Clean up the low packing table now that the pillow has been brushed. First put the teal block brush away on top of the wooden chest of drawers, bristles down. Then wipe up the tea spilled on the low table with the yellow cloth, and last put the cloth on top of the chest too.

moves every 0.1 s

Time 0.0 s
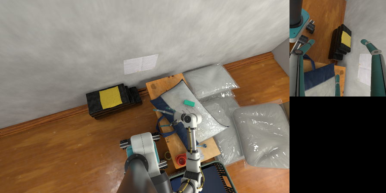C568 R533775320429566525498462593175t500404700i583548700m417548700e571729211 E577569

R499499501
E492500
E472499
R499500500 E443498
E410497
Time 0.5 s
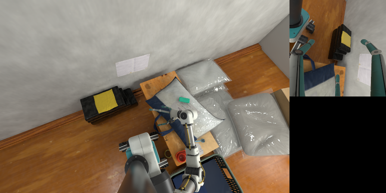C568 R522775324426566516486462592175t500404700i583548700m417548700e574729221 E569568

R499500500 E380496
E357495
E343494
E339494
E344494
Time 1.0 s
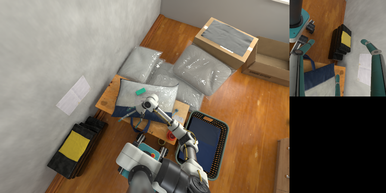C567 R458776315436566460426462556175t500404700i583548700m417548700e567729277 E525567

E359495
E383496
E414497
E448498
hold
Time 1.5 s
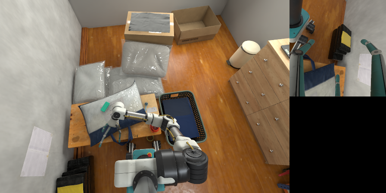C566 R426776284465566433408462512175t500404700i583548700m417548700e539729305 E495566

hold
hold
hold
hold
hold
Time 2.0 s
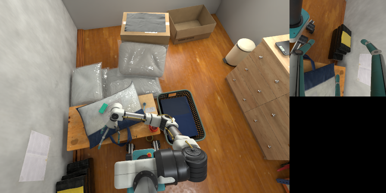C566 R425776282466566433408462510175t500404700i583548700m417548700e538729306 E494566

B500501500
B497508500
B491521500
B485535500
B480547500
